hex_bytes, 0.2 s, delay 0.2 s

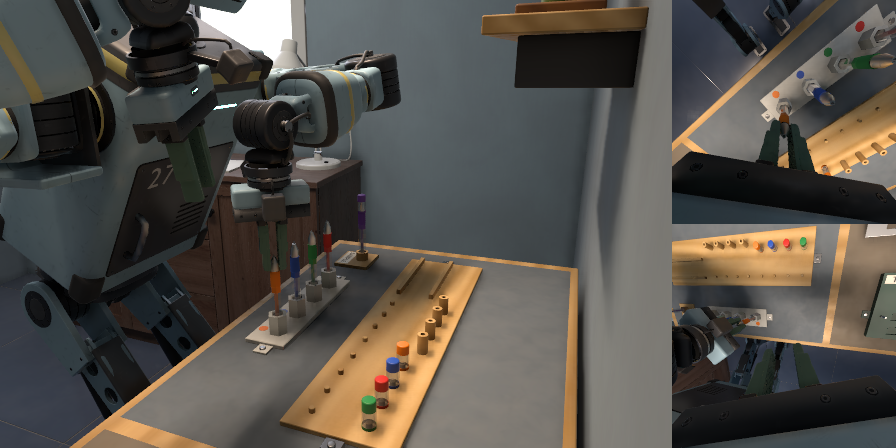R -160 132 593, 10 97 22, -16 24 -96, 26. L -102 294 761, 0 100 0, 97 0 25, 12. Base. Camera 414, -1 30 96, 100 2 0

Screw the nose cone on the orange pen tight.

800800800800800800C34800800800801800928FFF800800800
